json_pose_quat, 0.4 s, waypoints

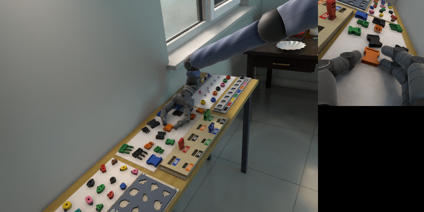R 840 -345 23, 5 91 -41, 97 5 23, 39, tips 0 -32 177, 15 30 178, -15 31 178. Base. Camera 304 387 691, 53 -66 -53, -83 -54 -16
{"arm": {"position": [0.840, -0.345, 0.023], "rotation": [0.321, -0.531, -0.649, -0.440], "gripper": 0.039, "thumb": [0.000, -0.032, 0.177], "index": [0.015, 0.030, 0.178], "middle": [-0.015, 0.031, 0.178]}, "base": [0.000, 0.000, 0.000]}

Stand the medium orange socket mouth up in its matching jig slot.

{"arm": {"position": [0.841, -0.344, 0.021], "rotation": [0.320, -0.531, -0.650, -0.440], "gripper": 0.029, "thumb": [0.000, -0.026, 0.176], "index": [0.015, 0.026, 0.178], "middle": [-0.015, 0.026, 0.178]}, "base": [0.000, 0.000, -0.001]}
